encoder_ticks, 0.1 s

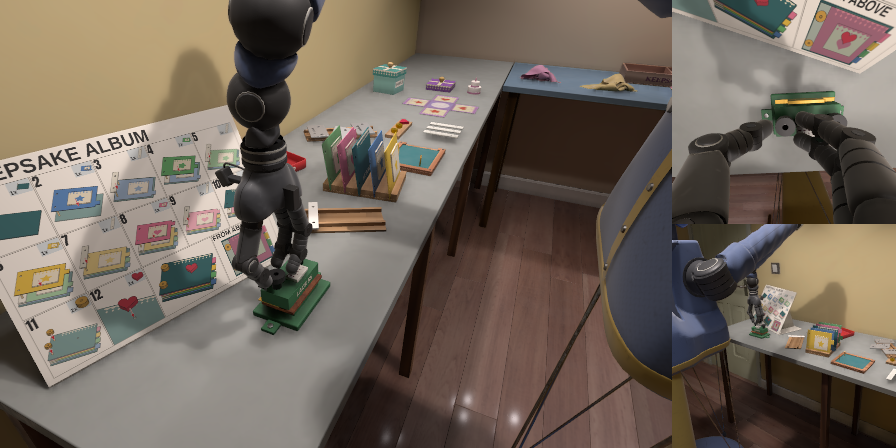R joints 117 2 -124 113 -51 14 -67, 608 120 97, 0 -1 -100, -10 -99 1, 27, tips 0 -26 176, 15 24 178, -15 24 178. Torso joints 661. Base. Camera 303 552 509, 36 -77 -54, -90 -43 1
3384,2076,642,3330,1467,2208,1281,27,0,-26,176,15,24,178,-15,24,178,661,0,0,2048

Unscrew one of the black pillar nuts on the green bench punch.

3360,2091,672,3328,1427,2194,1571,27,0,-25,176,15,24,178,-15,24,178,660,0,0,2048
